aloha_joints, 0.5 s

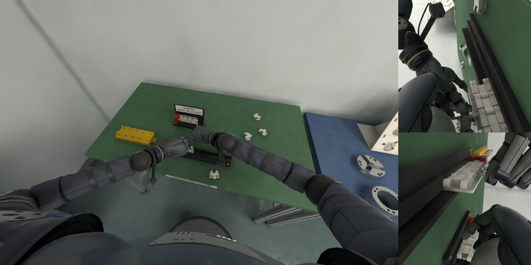R joints 40 23 -72 92 20 -31 -34, 558 49 47, 76 6 -65, -7 100 0, 24, tips 15 20 125, 15 74 126, 6 44 75, -10 40 66, -21 39 60. L joints 13 52 -54 117 1 -18 -20, 478 128 68, 83 -2 -56, -4 99 -10, 0, tips 19 -37 106, 20 -52 108, 7 -44 68, -10 -42 60, -21 -40 55. Torso joints 768. Base. Head 7 54. Camera 123 9 650, 59 7 -81, 12 -99 0
[0.235, 0.912, -0.936, 2.044, 0.020, -0.312, -0.350, 0.00, 0.019, -0.037, 0.106, 0.020, -0.052, 0.108, 0.007, -0.044, 0.068, -0.010, -0.042, 0.060, -0.021, -0.040, 0.055, 0.700, 0.396, -1.256, 1.612, 0.350, -0.543, -0.588, 0.25, 0.015, 0.020, 0.125, 0.015, 0.074, 0.126, 0.006, 0.044, 0.075, -0.010, 0.040, 0.066, -0.021, 0.039, 0.060, 0.768, 0.000, 0.000, 0.000, 0.116, 0.936]

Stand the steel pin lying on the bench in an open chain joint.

[0.227, 0.905, -0.934, 2.031, 0.012, -0.302, -0.351, 0.00, 0.019, -0.040, 0.105, 0.019, -0.049, 0.107, 0.006, -0.044, 0.067, -0.010, -0.041, 0.060, -0.021, -0.040, 0.055, 0.700, 0.396, -1.256, 1.612, 0.349, -0.543, -0.588, 0.25, 0.015, 0.019, 0.125, 0.015, 0.074, 0.126, 0.006, 0.044, 0.075, -0.010, 0.040, 0.066, -0.021, 0.039, 0.060, 0.768, 0.000, 0.000, 0.000, 0.115, 0.936]
